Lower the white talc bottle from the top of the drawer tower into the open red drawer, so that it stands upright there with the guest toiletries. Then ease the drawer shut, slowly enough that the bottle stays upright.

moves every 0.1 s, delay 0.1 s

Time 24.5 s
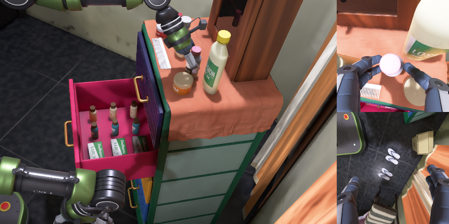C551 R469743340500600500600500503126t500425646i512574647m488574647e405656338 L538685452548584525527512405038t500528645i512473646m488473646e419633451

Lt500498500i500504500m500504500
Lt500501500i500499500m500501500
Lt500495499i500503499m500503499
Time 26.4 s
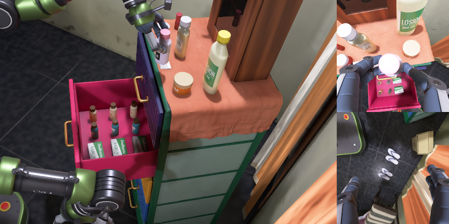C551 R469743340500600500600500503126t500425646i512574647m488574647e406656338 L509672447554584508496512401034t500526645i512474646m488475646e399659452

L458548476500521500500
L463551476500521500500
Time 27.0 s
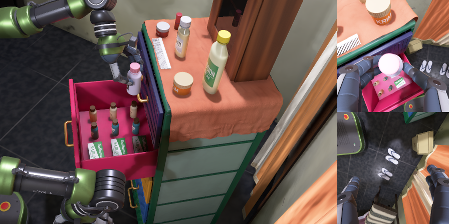C551 R469743340500600500600500503126t500425646i512574647m488574647e406656338 L492697435553584490463512408034t500526645i512474646m488475646e384670450

L480561483500517500500
L482562484500516500500
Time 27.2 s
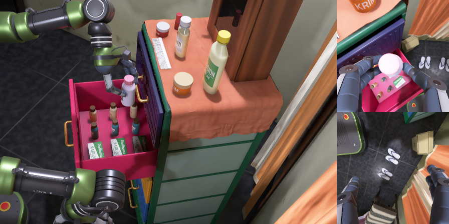C551 R469743340500600500600500503126t500425646i512574647m488574647e406656338 L489707432552584484454512412034t500526645i512474646m488475646e382672450

L483563485500515500500
L485563486500514500500
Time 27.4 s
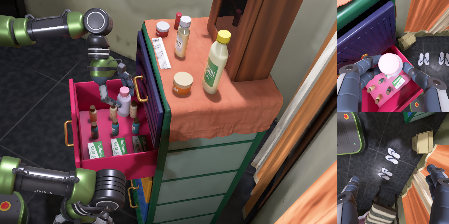C551 R469743340500600500600500503126t500425646i512574647m488574647e406656338 L486718430550584479446512417034t500526645i512474646m488475646e381672450

L487562488500513500500
L489561489500511500500
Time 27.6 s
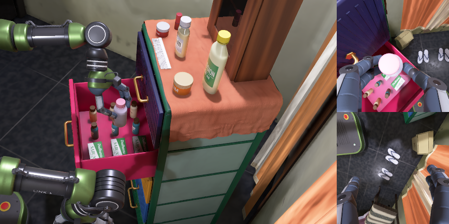C551 R469743340500600500600500503126t500425646i512574647m488574647e406656338 L484728427548584476440512421034t500526645i512474646m488475646e381672449

L491559492500509500500
L492556494500506500500
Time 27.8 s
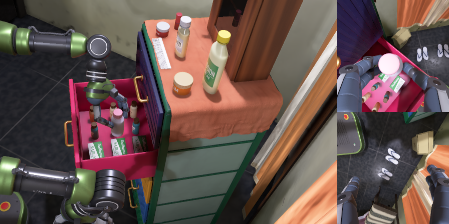C551 R469743340500600500600500503126t500425646i512574647m488574647e406656338 L482738426547584472435512425034t500526645i512474646m488475646e383671449

L494546497500504500500
L495535498
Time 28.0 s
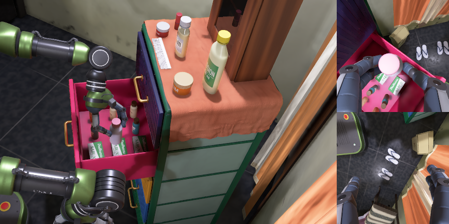C551 R469743340500600500600500503126t500425646i512574647m488574647e406656338 L481748425546584471432512428034t500526645i512474646m488475646e387668449

L497521499
L498511500
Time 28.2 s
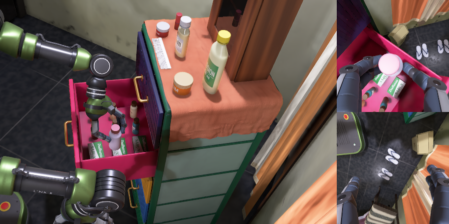C551 R469743340500600500600500503126t500425646i512574647m488574647e406656338 L481754424545584470431512428034t500526645i512474646m488475646e390667449

hold
hold
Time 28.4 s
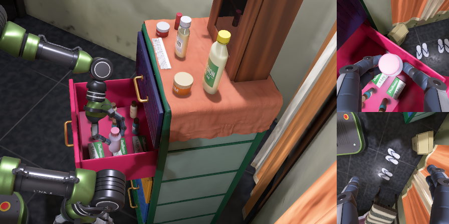C551 R469743340500600500600500503126t500425646i512574647m488574647e406656338 L481755424545584470431512428034t500526645i512474646m488475646e391666449

hold
hold
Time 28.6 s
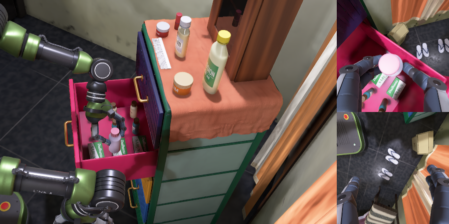C551 R469743340500600500600500503126t500425646i512574647m488574647e406656338 L481756424545584470431512428034t500526645i512474646m488475646e391666449

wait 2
L499498500
hold
L500498500
hold
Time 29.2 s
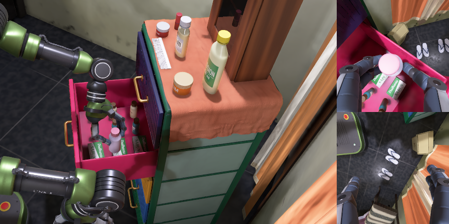C551 R469743340500600500600500503126t500425646i512574647m488574647e406656338 L481756424545584470431512428034t500526645i512474646m488475646e391666449

hold
L498499500
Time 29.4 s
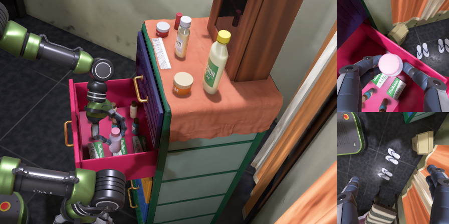C551 R469743340500600500600500503126t500425646i512574647m488574647e406656338 L481756424545584470431512428034t500526645i512474646m488475646e391665450

hold
R498499500 Lt500489498m500511497
R498502500e503500500 L498502500e504501500
R498508500e503506500 L498508500e504507500
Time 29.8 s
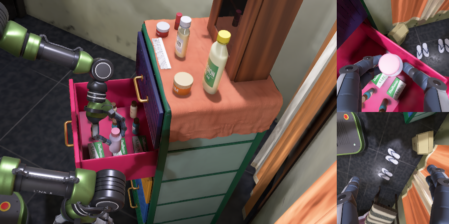C551 R469743340500600500600500503126t500425646i512574647m488574647e406656338 L481756424545584470431512428034t500526645i512474646m488475646e391666450

R498516500e503514500 L499516500e504515500
R498524500e504519500 L499523500e505520500
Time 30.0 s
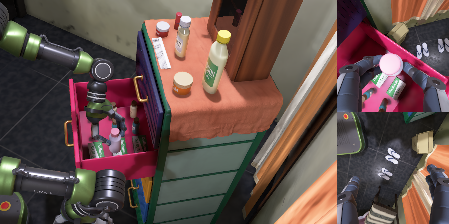C551 R469744340500600500600500503126t500425646i512574647m488574647e406659338 L481757424545584470431512428034t500526646i512474646m488476646e392668450

R499531500e507519500 L499530500e509520500
R499532500e507520500 L499531500e509521500
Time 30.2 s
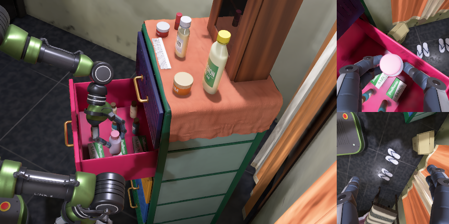C551 R469749340500600500600500503126t500425646i512574647m488574647e406662338 L481762424545584470431512428034t500526646i512474646m488476646e392671450

R499530500e506522500 L499530500e507523500
R498529500e504524500 L498529500e505525500
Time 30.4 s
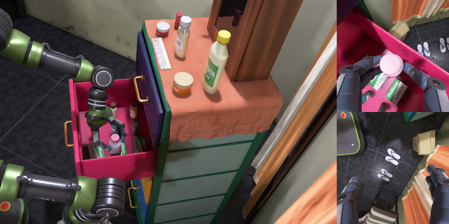C551 R469754340500600500600500503126t500425646i512574647m488574647e407666338 L481767424545584470431512428034t500526646i512474646m488476646e393675450

R498527500e503525500 L498527500e504525500
R498527500e503525500 L498526500e504525500
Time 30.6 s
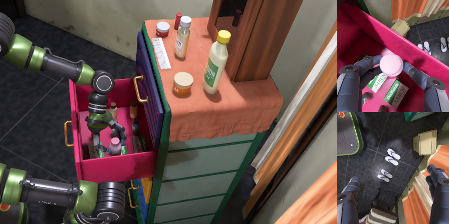C551 R469759340500600500600500503126t500425646i512574647m488574647e407671338 L481772424545584470431512428034t500526646i512474646m488476646e393680450

R498526500e503525500 L498526500e503525500
R498527500e504524500 L498527500e504525500
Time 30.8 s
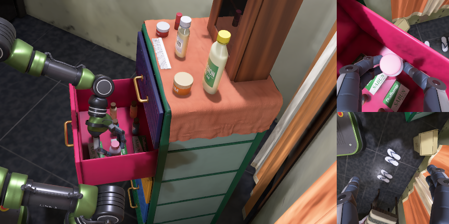C551 R469764340500600500600500503126t500425646i512574647m488574647e407676338 L481777424545584470431512428034t500526646i512474646m488476646e393685450

R498526500e503525500 L499526500e503526500
R498526500e503526500 L499526500e503526500
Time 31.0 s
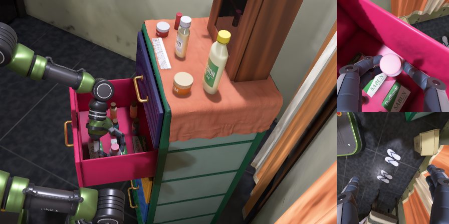C551 R469768340500600500600500503126t500425646i512574647m488574647e407680338 L481781424545584470431512428034t500526646i512474646m488476646e393689450

R498526500e502526500 L499525500e503526500
R498525500e502526500 L498525500e502527500
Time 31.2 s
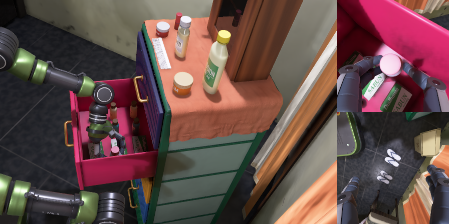C551 R469773340500600500600500503126t500425646i512574647m488574647e407685338 L481786424545584470431512428034t500526646i512474646m488476646e393694450

R498521500e500528500 L498521500e498530500
R498515499e499523500 L498514500e497524499
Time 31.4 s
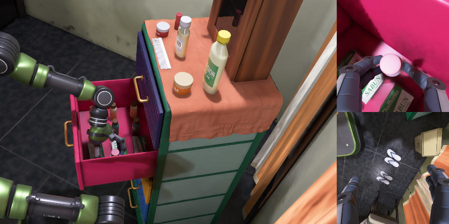C551 R469777340500600500600500503126t500425646i512574647m488574647e406690338 L481790424545584470431512428034t500526646i512474646m488476646e393699450

Re500513500 Le499514500
hold
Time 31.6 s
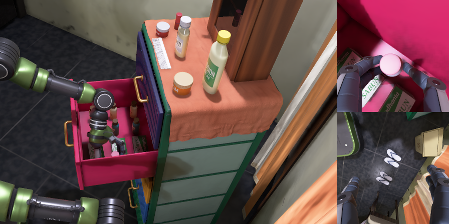C551 R469780340500600500600500503126t500425646i512574647m488574647e406694338 L481792424545584470431512428034t500526646i512475646m488476646e391703450

R499500500
hold
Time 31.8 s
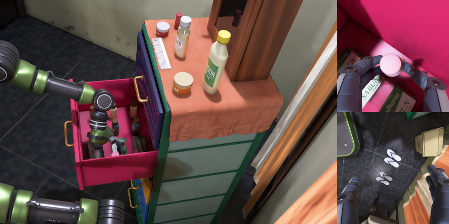C551 R469780340500600500600500503126t500425646i512574647m488574647e406694338 L481792424545584470431512428034t500526646i512475646m488476646e391703450

hold
hold
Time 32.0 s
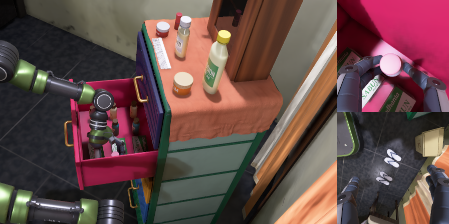C551 R469780340500600500600500503126t500425646i512574647m488574647e406693338 L481792424545584470431512428034t500526646i512475646m488476646e391703450

Lt500490497i500508498m500508498
Lt500496499i500504499m500503499
L498500500t500501500i500499500m500499500
L498498500t500502500i500498500m500498500
L498494500t500503500i500497500m500497500
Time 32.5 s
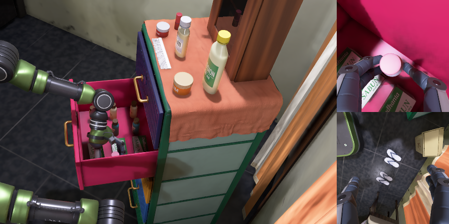C551 R469780340500600500600500503126t500425646i512574647m488574647e406693338 L481792424545584470431512428037t500528646i512473646m488474646e391703450

L499488499t500504500i500496500m500496500
L499478499t500510500i500490500m500490500
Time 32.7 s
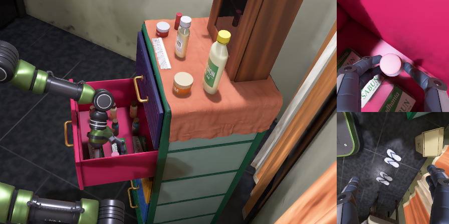C551 R469780340500600500600500503126t500425646i512574647m488574647e406693338 L481792424545584470431512428040t500529646i512472646m488473646e390704449

L499469499t500511500i500490500m500489500
L498459500t500508500
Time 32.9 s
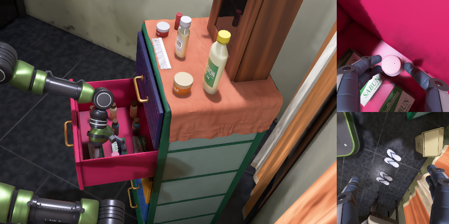C551 R469780340500600500600500503126t500425646i512574647m488574647e406693338 L481788424545584470431512428050t500534646i512467646m488468646e387706449

L498450500
L498444500
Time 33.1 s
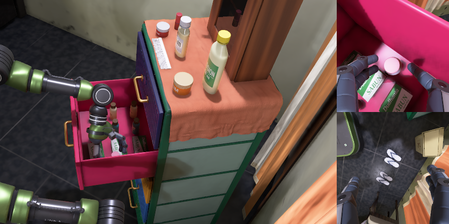C551 R469780340500600500600500503126t500425646i512574647m488574647e406693338 L481782424545584470431512428060t500539646i512462646m488463646e384708449

L498442500
L499443500
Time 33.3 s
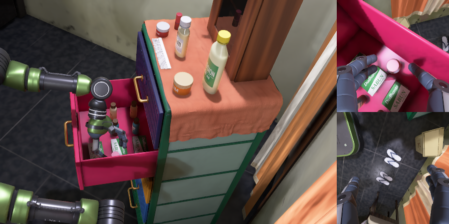C551 R469780340500600500600500503126t500425646i512574647m488574647e406693338 L481772424545584470431512428061t500540646i512462646m488462646e382709449

L499449500
L499460500
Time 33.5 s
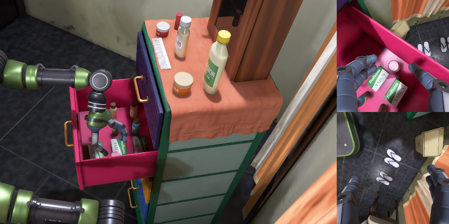C551 R469780340500600500600500503126t500425646i512574647m488574647e406693338 L481763424545584470431512428061t500540646i512461646m488462646e381709449

L499472500
L499484500
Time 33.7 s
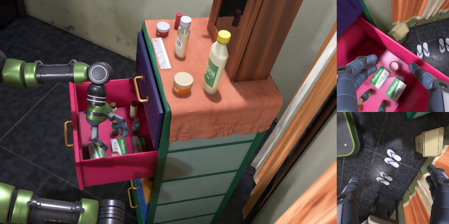C551 R469780340500600500600500503126t500425646i512574647m488574647e406693338 L481757424545584470431512428061t500540646i512461646m488462646e381709449

hold
hold
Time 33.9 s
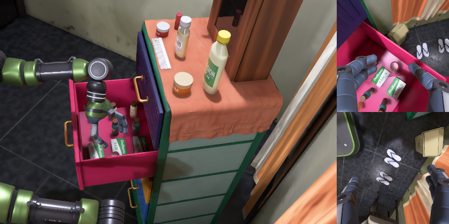C551 R469780340500600500600500503126t500425646i512574647m488574647e406693338 L481754424545584470431512428061t500540646i512461646m488462646e381709449

hold
hold
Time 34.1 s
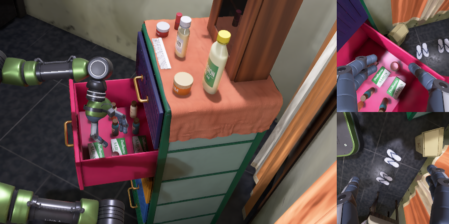C551 R469780340500600500600500503126t500425646i512574647m488574647e406693338 L481754424545584470431512428061t500540646i512461646m488462646e381709449

L495497500500499499500
L489496500499496497500
L477494501497492495500
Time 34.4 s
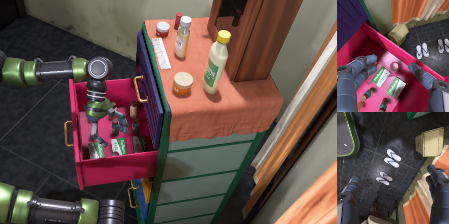C551 R469780340500600500600500503126t500425646i512574647m488574647e406693338 L480754424546584471432512428061t500540646i512461646m488462646e379710449

L466493502496488492500
L456493502495485489500
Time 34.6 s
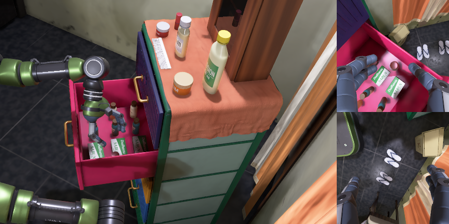C551 R470780340500600500600500503126t500425646i512574647m488574647e406693338 L477753425549582471436513425061t500540646i512461646m488462646e372714449

L449494502494482488500
L445496502494481487500
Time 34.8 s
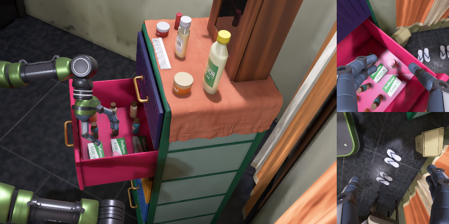C551 R469780340500600500600500503126t500425646i512574647m488574647e406693338 L470752425557578474443514419061t500540646i512461646m488462646e359718448

L443497503493480487500
L442499503494479487500
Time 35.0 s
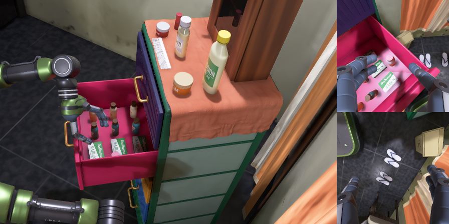C551 R469780340500600500600500503126t500425646i512574647m488574647e406693338 L462751426565573478454515413061t500540646i512461646m488462646e344721447

L442500504494479487500
L444504505494478488500
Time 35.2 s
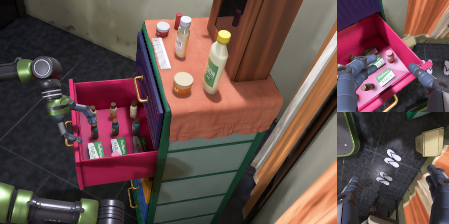C551 R469780340500600500600500503126t500425646i512574647m488574647e406693338 L452751426572567484465514407061t500540646i512461646m488462646e329721446

L448509506494478488500
L455520508493478489500
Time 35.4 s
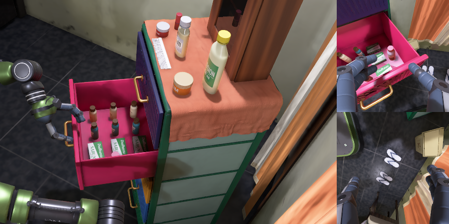C551 R469780340500600500600500503126t500425646i512574647m488574647e406693338 L444752427578562491478513403061t500540646i512461646m488462646e314718446

L463530511493478490500
L474540513493478492500
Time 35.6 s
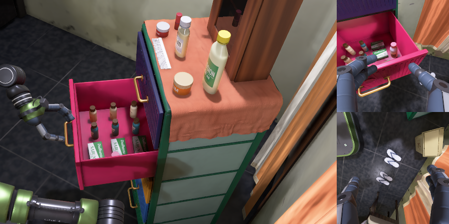C551 R469780340500600500600500503126t500425646i512574647m488574647e406693338 L437755429582557498490510401061t500540646i512461646m488462646e304715446

L484545515494478493500
L494543515494479494500
